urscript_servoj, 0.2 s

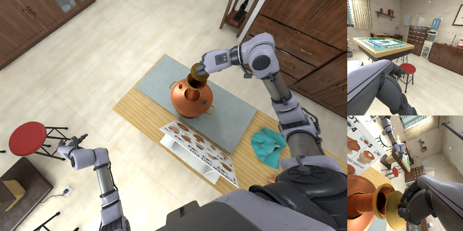R joints 14 49 124 84 -74 -64, 499 -286 380, 54 12 -83, 1 99 14, 12, tips 15 32 123, 22 59 125, 5 59 125, -12 43 55, -28 39 51. L joints -4 10 97 -35 -57 116, 507 427 169, 69 -2 -72, -6 -100 -3, 96, tips 15 12 123, 26 -105 124, 5 -106 125, -16 -106 122, -40 -102 103. Torso joints 564. Base. Camera 208 -21 869, 29 -12 -95, -40 -92 0
servoj([0.2441, 0.8546, 2.1692, 1.4726, -1.2856, -1.1114]) # right
rq_move(223) # right
set_thumb([0.015, 0.032, 0.123]) # right
set_index([0.022, 0.059, 0.125]) # right
set_middle([0.005, 0.059, 0.125]) # right
set_ring([-0.012, 0.043, 0.055]) # right
set_little([-0.028, 0.039, 0.051]) # right
servoj([-0.0695, 0.1820, 1.6907, -0.6121, -0.9911, 2.0193]) # left
rq_move(0) # left
set_thumb([0.015, 0.012, 0.123]) # left
set_index([0.026, -0.105, 0.124]) # left
set_middle([0.005, -0.106, 0.125]) # left
set_ring([-0.016, -0.106, 0.122]) # left
set_little([-0.040, -0.102, 0.103]) # left
set_torso([0.564])
set_base([0.000, 0.000, 0.0000])

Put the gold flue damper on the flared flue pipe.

servoj([0.2135, 0.8137, 2.2060, 1.4562, -1.2988, -1.1403]) # right
rq_move(254) # right
set_thumb([0.017, 0.049, 0.118]) # right
set_index([0.021, 0.050, 0.122]) # right
set_middle([0.005, 0.050, 0.122]) # right
set_ring([-0.012, 0.042, 0.056]) # right
set_little([-0.027, 0.040, 0.051]) # right
servoj([-0.0684, 0.1802, 1.6896, -0.6134, -0.9905, 2.0194]) # left
set_base([0.000, 0.000, -0.0003])
